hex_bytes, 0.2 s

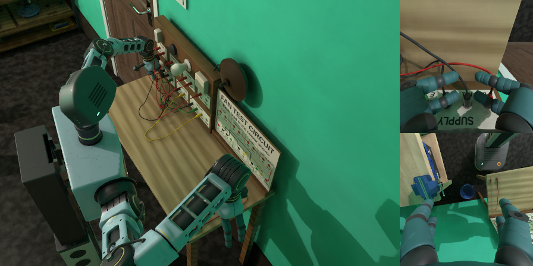R 82 945 481, 0 100 0, -39 0 92, 112, tips 19 -66 131, 19 66 131, -19 66 131, -19 -66 131. L -197 1331 1460, 17 98 11, -53 0 85, 23, tips 19 20 109, 19 -19 109, -19 -20 109, -19 20 109. Base. Camera 1382, 1 77 63, 100 -2 0

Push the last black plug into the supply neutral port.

8048007FE80080080000080080080080080080080080080080080080089D7F6791800800800C768008008008008008008008008008007F47FC800800800
